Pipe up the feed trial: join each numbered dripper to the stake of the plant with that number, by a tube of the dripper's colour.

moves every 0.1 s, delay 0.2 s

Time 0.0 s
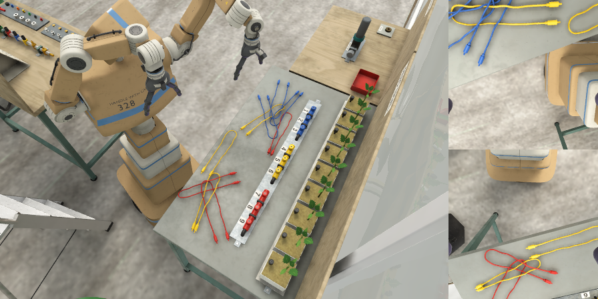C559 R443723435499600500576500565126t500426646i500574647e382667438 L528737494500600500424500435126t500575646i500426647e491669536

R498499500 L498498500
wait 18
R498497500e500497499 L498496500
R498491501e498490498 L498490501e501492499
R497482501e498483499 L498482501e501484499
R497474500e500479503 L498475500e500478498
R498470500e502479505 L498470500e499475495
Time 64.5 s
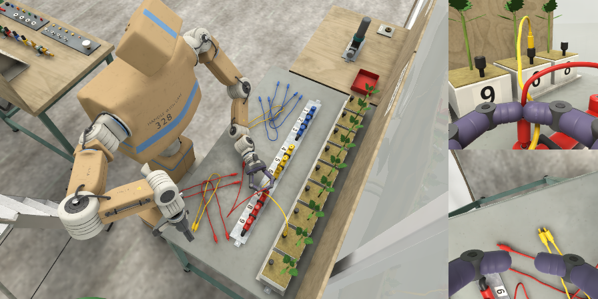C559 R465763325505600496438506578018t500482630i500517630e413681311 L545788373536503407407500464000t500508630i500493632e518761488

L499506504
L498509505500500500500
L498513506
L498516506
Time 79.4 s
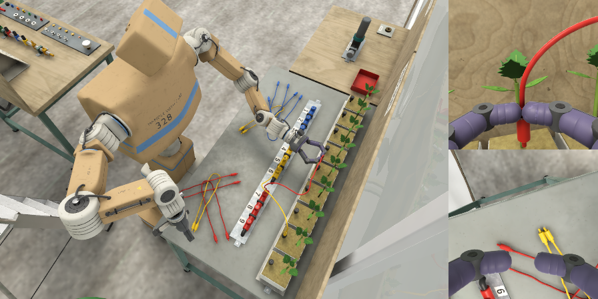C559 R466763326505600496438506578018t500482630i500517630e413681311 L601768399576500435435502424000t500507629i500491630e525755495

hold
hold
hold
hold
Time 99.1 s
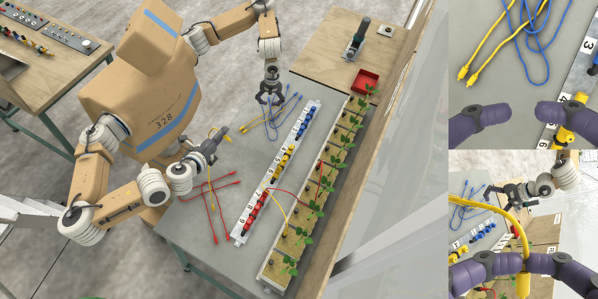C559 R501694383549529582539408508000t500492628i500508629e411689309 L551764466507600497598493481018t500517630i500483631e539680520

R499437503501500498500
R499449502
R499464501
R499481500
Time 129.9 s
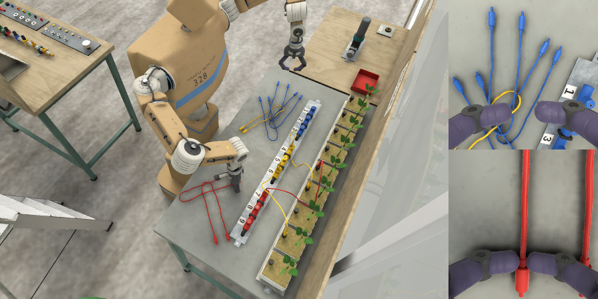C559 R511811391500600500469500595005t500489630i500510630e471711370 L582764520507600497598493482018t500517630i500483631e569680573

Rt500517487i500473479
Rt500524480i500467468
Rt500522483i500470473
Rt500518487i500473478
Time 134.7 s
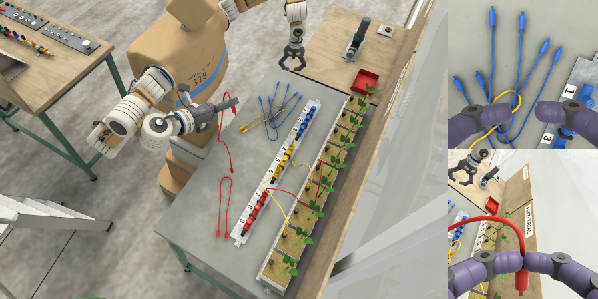C559 R507658381575526561556426463000t500491630i500507631e420677365 L582764520507600497598493482018t500517630i500483631e569680573

hold
hold
hold
hold
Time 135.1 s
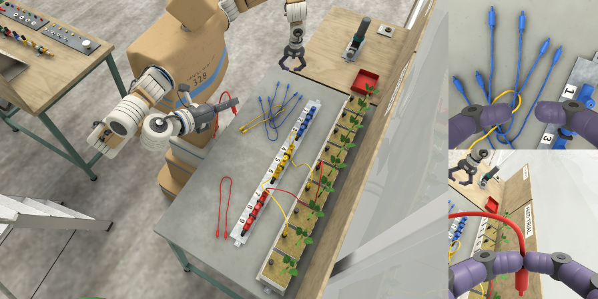C559 R507658381575526561556426463000t500491630i500507631e420677365 L582764520507600497598493482018t500517630i500483631e569680573

hold
hold
hold
hold
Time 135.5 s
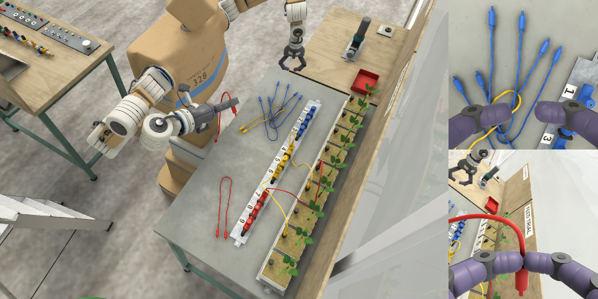C559 R507658381575526561556426463000t500491630i500507631e420677365 L582764520507600497598493482018t500517630i500483631e569680573

hold
hold
hold
hold
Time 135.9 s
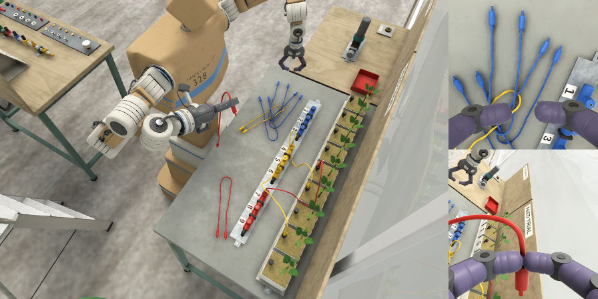C559 R507658381575526561556426463000t500491630i500507631e420677365 L582764520507600497598493482018t500517630i500483631e569680573

hold
hold
hold
hold
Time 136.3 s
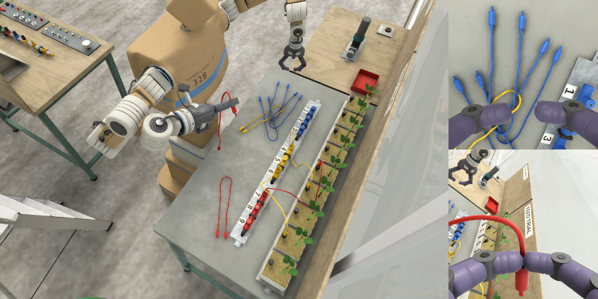C559 R507658381575526561556426463000t500491630i500507631e420677365 L582764520507600497598493482018t500517630i500483631e569680573

hold
hold
hold
hold
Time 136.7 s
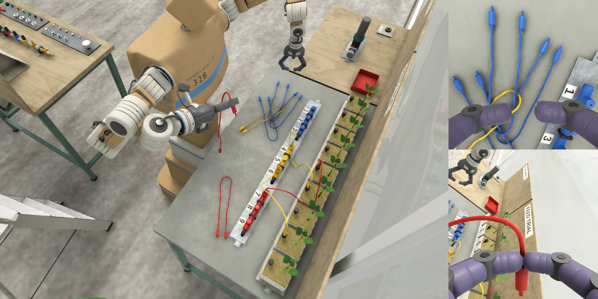C559 R507658381575526561556426463000t500491630i500507631e420677365 L582764520507600497598493482018t500517630i500483631e569680573

hold
hold
hold
hold
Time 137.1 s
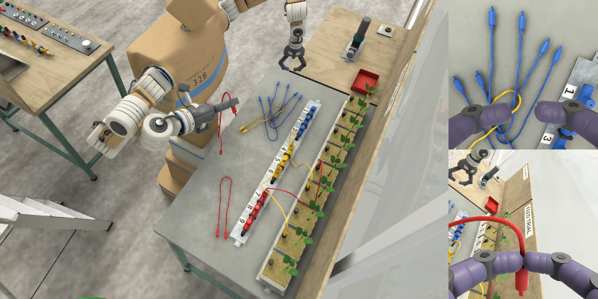C559 R507658381575526561556426463000t500491630i500507631e420677365 L582764520507600497598493482018t500517630i500483631e569680573

hold
hold
hold
hold
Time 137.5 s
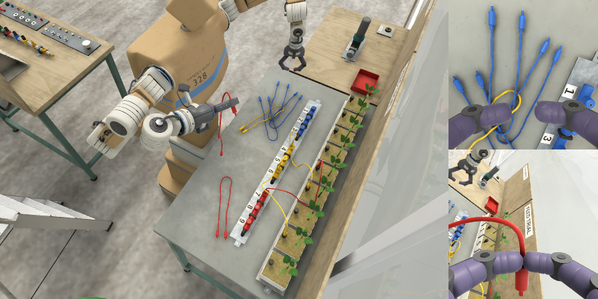C559 R507658381575526561556426463000t500491630i500507631e420677365 L582764520507600497598493482018t500517630i500483631e569680573

hold
hold
hold
R503503507
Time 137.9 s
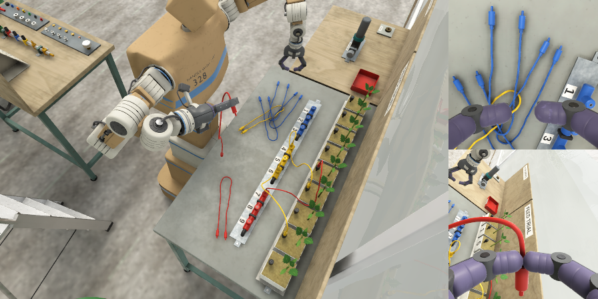C559 R507658381575526561556426463000t500491630i500507631e420677365 L582764520507600497598493482018t500517630i500483631e569680573

R509509513
R518519523
R526527531t500515489i500477482
R531535538501501500500t500518486i500473478
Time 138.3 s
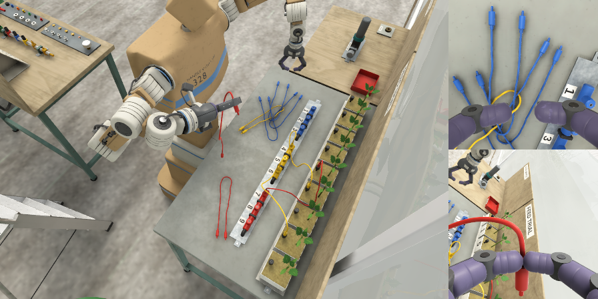C559 R509661384575527561556426463000t500491630i500507631e420679364 L582764520507600497598493482018t500517630i500483631e569680573

R534540541t500520483i500470473e504522494
R533543540501501500500t500522481i500467469
R532548537501502501500t500524478i500465464
R526553529501503503500t500526475i500463459
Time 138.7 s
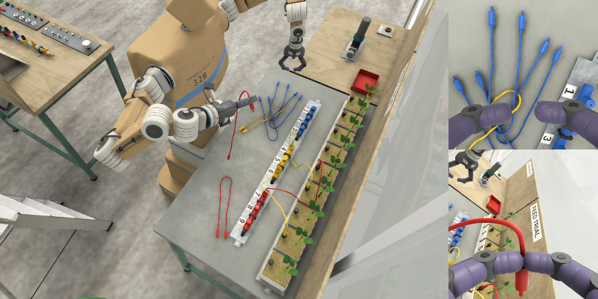C559 R523676398575527560557427462000t500492630i500508631e421689361 L582764520507600497598493482018t500517630i500483631e569680573

R519557518502505504500
R508559499502509506500
R498558481503513509500t500526475
R491551465504516510500
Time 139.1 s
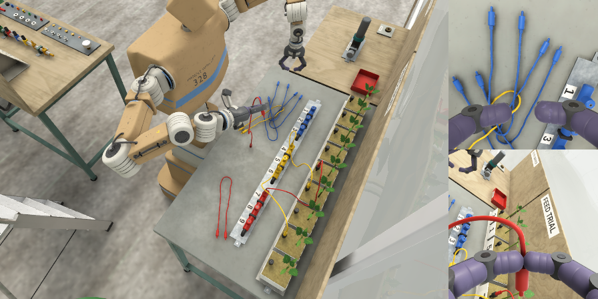C559 R533698408577529556558430457000t500492630i500508631e426696360 L582764520507600497598493482018t500517630i500483631e569680573

R488545455506519511500t500526476i500463461
R488538450507522510500t500523480i500466467
R488535448507525509500t500520483i500469472
R489537451509528507500t500518486i500472478
